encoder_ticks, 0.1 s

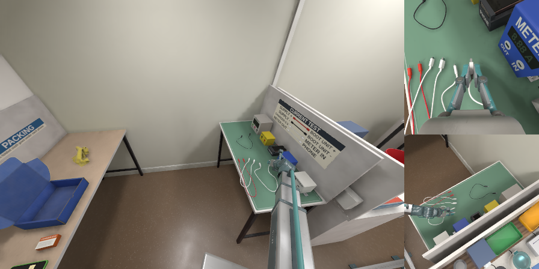R joints 12 78 94 86 26 -38 -27, 818 -107 66, 69 12 -71, 5 -99 -12, 8. Torso joints 676. Base. Camera 37 195 877, 74 23 -63, 29 -96 0
2190,2931,94,86,2342,1616,1738,8,676,0,0,2048

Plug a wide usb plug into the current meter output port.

2174,2918,87,79,2318,1705,1882,0,676,0,0,2048
